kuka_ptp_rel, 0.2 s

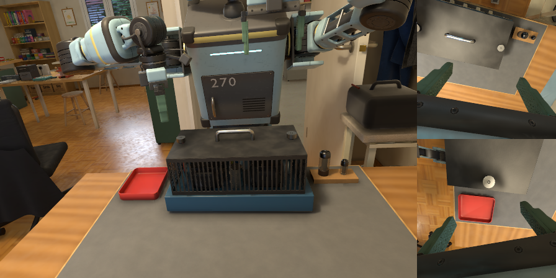R joints 124 50 -81 122 102 -100 144, 409 -206 468, 0 0 -100, 94 34 0, 110. L joints 133 24 -68 99 112 -115 83, 421 93 614, 0 0 -100, 0 100 0, 110. Torso joints 412. Base. Camera 1102 20 691, -90 -14 -41, -11 99 -9

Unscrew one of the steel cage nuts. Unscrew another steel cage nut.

R: PTP_REL {A1 -0.06, A2 -0.10, A3 -0.02, A4 -0.01, A5 -0.10, A6 0.03, A7 0.08}
L: PTP_REL {A1 -0.07, A2 -0.05, A3 0.05, A4 0.05, A5 -0.06, A6 -0.02, A7 -0.42}
